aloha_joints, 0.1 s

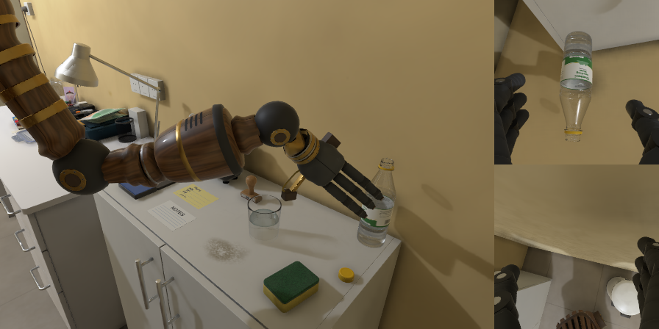R joints -9 114 142 -120 60 9, 461 -379 394, 52 -19 -83, -46 -88 -9, 126, tips 0 -75 145, 23 74 147, 0 74 147, -23 74 147. L joints 17 1 92 -16 -64 -68, 695 306 170, 68 26 -68, -36 93 0, 112, tips 0 66 145, 23 -64 147, 0 -64 146, -23 -64 147. Torso joints 875. Camera 483 -253 503, 1 89 -45, 100 -1 0
[0.289, 0.021, 1.600, -0.276, -1.124, -1.183, 0.89, 0.000, 0.066, 0.145, 0.023, -0.064, 0.147, 0.000, -0.064, 0.146, -0.023, -0.064, 0.147, -0.163, 1.992, 2.483, -2.102, 1.049, 0.165, 1.00, 0.000, -0.075, 0.145, 0.023, 0.074, 0.147, 0.000, 0.074, 0.147, -0.023, 0.074, 0.147, 0.875]

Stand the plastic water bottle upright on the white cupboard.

done
